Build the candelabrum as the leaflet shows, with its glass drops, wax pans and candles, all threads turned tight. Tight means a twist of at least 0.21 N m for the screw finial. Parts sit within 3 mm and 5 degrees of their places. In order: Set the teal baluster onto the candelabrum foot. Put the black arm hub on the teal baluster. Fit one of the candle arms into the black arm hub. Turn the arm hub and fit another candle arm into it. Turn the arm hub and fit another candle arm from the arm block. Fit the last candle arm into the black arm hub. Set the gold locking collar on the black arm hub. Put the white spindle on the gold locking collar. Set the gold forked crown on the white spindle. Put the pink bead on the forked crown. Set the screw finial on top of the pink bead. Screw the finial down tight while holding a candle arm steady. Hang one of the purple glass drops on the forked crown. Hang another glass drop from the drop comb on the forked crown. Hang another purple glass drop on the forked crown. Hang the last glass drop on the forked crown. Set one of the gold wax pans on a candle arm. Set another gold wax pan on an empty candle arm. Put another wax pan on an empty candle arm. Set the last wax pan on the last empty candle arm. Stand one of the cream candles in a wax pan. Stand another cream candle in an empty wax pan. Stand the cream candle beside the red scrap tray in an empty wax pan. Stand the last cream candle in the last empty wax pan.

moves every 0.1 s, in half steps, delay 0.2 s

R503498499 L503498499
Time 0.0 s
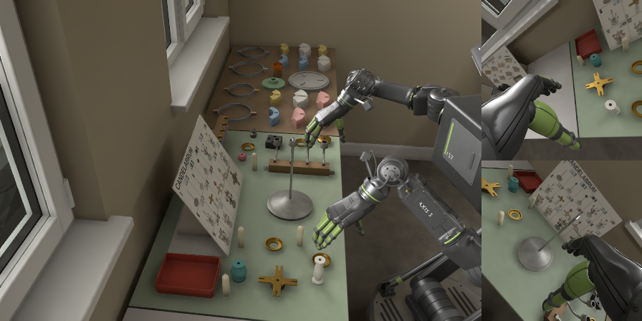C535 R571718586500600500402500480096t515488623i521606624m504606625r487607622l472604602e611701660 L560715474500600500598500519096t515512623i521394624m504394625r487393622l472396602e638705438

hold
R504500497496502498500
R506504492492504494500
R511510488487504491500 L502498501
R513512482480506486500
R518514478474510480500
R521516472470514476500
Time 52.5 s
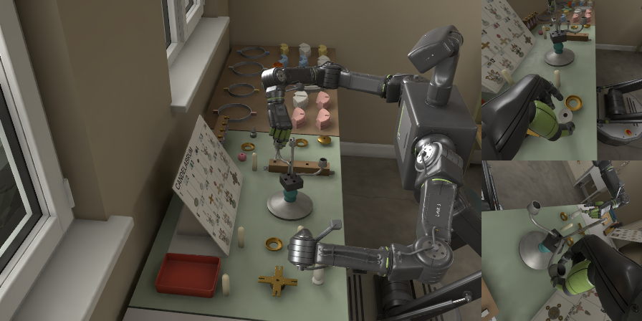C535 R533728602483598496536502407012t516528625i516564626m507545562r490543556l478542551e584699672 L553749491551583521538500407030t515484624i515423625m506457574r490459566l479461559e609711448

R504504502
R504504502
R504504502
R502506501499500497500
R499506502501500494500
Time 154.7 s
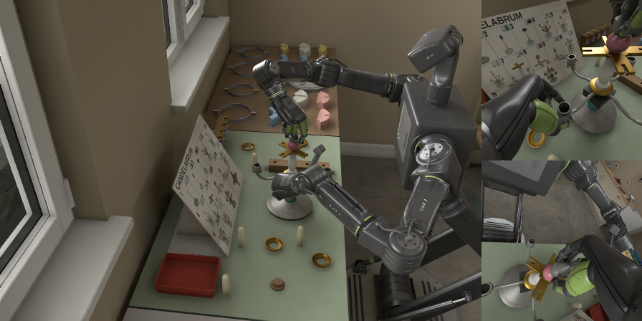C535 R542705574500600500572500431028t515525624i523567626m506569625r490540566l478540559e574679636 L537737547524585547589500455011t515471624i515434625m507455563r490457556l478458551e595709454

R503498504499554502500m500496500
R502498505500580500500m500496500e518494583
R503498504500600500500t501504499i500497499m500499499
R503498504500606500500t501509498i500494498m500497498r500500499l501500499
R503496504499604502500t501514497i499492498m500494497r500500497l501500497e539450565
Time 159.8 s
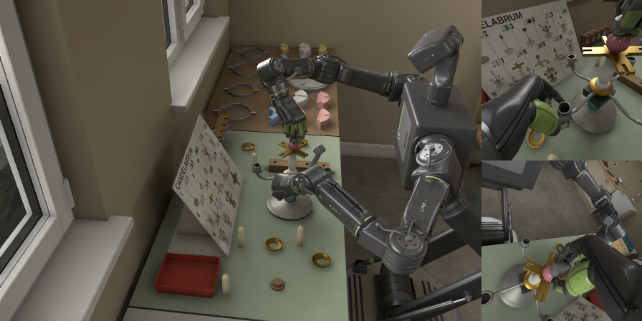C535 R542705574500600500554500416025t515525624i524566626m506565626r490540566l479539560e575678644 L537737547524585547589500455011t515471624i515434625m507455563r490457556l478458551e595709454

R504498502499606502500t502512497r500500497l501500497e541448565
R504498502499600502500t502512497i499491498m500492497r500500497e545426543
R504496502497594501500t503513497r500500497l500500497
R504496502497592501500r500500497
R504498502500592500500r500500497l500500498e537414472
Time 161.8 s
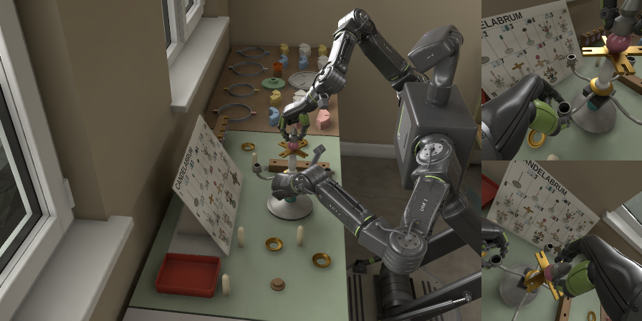C535 R542706575501600500402501520025t514526624i525566626m507566626r490542556l478541551e596639642 L537737547524585547589500455011t515471624i515434625m507455563r490457556l478458551e595709454

R500498504499402502500i499502500m500503500r500499506l501499505
R501498503499406502500m500500501r500499504l500499503
R501498503499408502500m500499500r500500503l500500503
R499498502500408500500r500500502l500500502
R499498502500408500500r500500502
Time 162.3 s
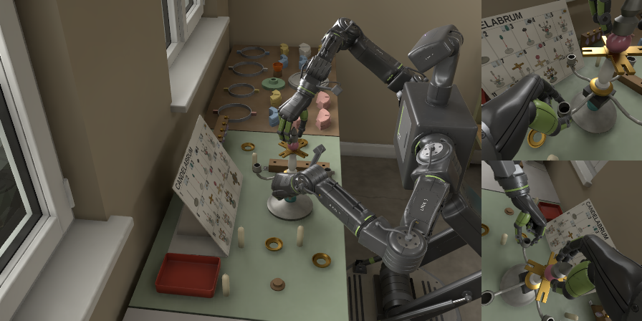C535 R542706575501600501425501434035t515522624i524572626m507572625r490540562l478540556e590655662 L537737547524585547589500455011t515471624i515435625m507455563r490457556l478458551e596709454

R502500501500402500500r500500502
R502500501499396502500r500500502l500500501e458554445
R502498501499392502500r500500502
R503498499499394502500
R504498500500404500500l501499501
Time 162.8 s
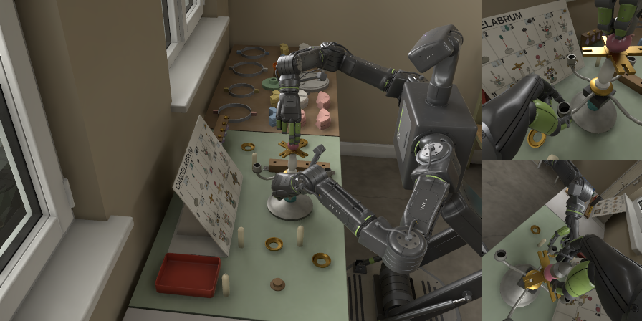C535 R542706575501600501505500400034t515522624i524572626m507571625r490540565l478540558e580675658 L537737547524585547589500455011t515471624i515435625m507455563r490457556l478458551e596709454

R504498502502422501500e484496407
R504498502501454503500
hold
R503498504502498501500
hold
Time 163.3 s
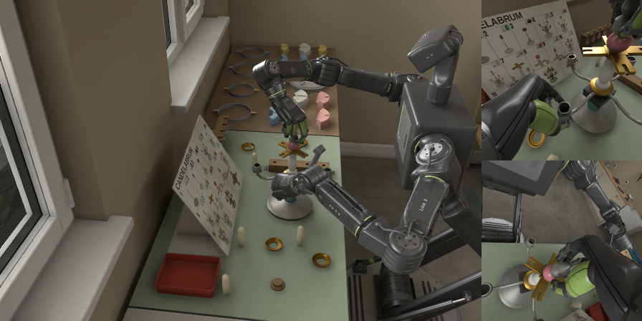C535 R542705574501600500571499430034t515522624i524572626m507571625r490540566l479539559e574678637 L537737547524585547589500455011t515471624i515434625m507455563r490457556l478458551e596709454

hold
hold
hold
Re496516494
hold
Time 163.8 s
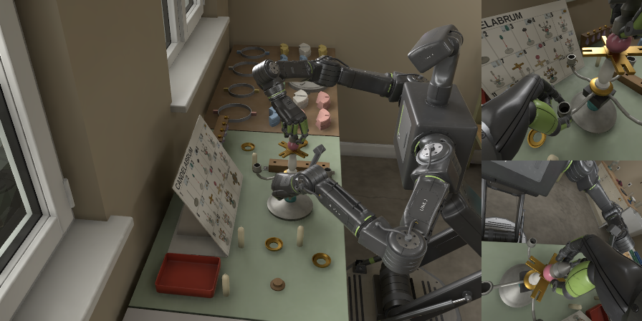C535 R542705574500600500574500432034t515522624i524572626m507571625r490540566l479539559e574678636 L537737547524585547589500455011t515471624i515434625m507455563r490457556l478458551e596709454

Re498516495
hold
hold
R503498504
hold
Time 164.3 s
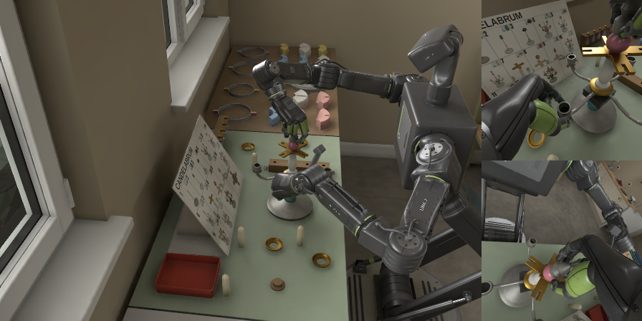C535 R542705574500600500573500432034t515522624i524572626m507571625r490540566l479539559e573681635 L537737547524585547589500455011t515471624i515435625m507455563r490457556l478458551e596709454

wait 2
R502498501500504500500t500504500i500494499m500496500
R502498501500506500500t500505500
R504498502500506500500i500494500m500496500 Lt500486496i502513497
R504498502499510502500t500504500i500501500m500496500
R503498504499530502500t500499500m500496500
R503498504500554500500m500496500
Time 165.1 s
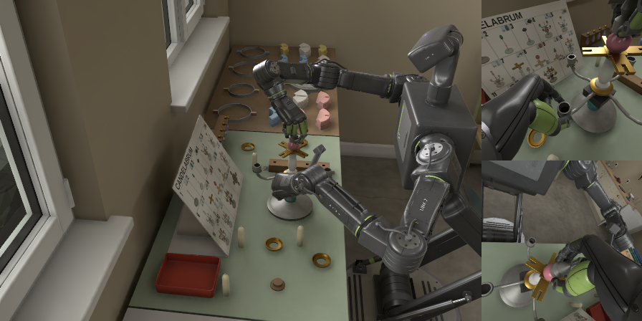C535 R542705574500600500571500430027t515526624i524567625m507567625r490540566l479539559e573681636 L537737547524585547589500455011t515471624i515434625m507455563r490457556l478458551e596709454

R503498504500580500500t501502500i500499500m499500500e514502579 Lt500488497i502512497
R503498504500598500500t501508499i499496500m499497499r500500499l500500499 Lt500489497i502511497
R504498504499606502500t502513497i499494499m500495498r500500497l500500497 Lt500490497
R504498502499606502500t502515496i499493498m500493497e533464568 Li501510497
R504498502497602501500t502513496m500492497r500500497l501500497e537438550
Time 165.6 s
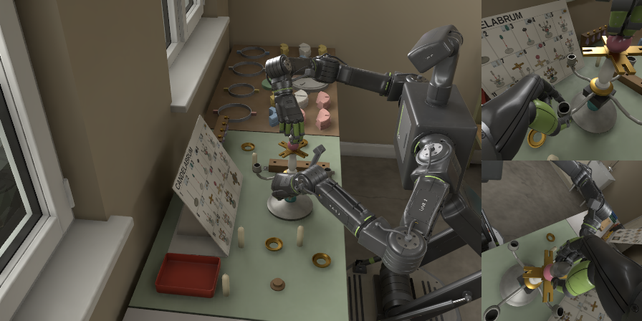C535 R542706575500600501521501402025t514526624i524567625m506565625r490540566l479539559e577682653 L537737547524585547589500455011t514471624i516434625m507455563r490457556l478458551e596709454

R504496500497598501500t502514496i499493498m500492497r500500497l501501498 Lt501488497i502512497
R504496500498596499500r500500497l501501498 Lt501486496i502513496
R504496500498596499500t503514497r500500497l500500498e522428482
R504496500500598500500
R504496500502604501500r500501497l500500498
